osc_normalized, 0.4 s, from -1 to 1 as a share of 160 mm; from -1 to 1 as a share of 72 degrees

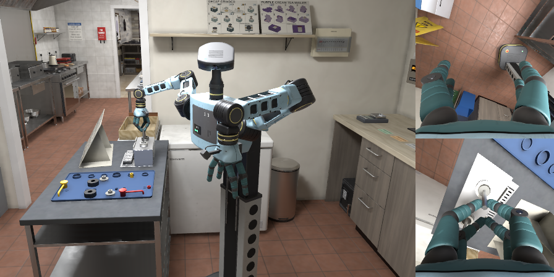R 137 -664 222, 1 -1 -100, 100 5 1, 5, tips 19 -11 130, 19 10 131, -19 6 130, -19 -5 130. L 344 478 367, 0 0 -100, 0 -100 0, 112, tips 19 66 131, 19 -66 131, -19 -66 131, -19 66 131. Base. Camera 916 1228 820, -53 -79 -31, -83 55 1

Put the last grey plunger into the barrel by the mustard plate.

[0.003, -0.002, -0.158, 0.000, 0.000, 0.000, 1.00, 0.000, 0.000, 0.000, 0.000, -0.007, -0.003, 0.000, 0.000, 0.000, 0.000, 0.000, 0.000, 0.000, 0.000, 0.000, 0.000, 0.000, 0.000, -1.00, 0.000, 0.000, 0.000, 0.000, 0.000, 0.000, 0.000, 0.000, 0.000, 0.000, 0.000, 0.000, 0.000, 0.000, 0.000]
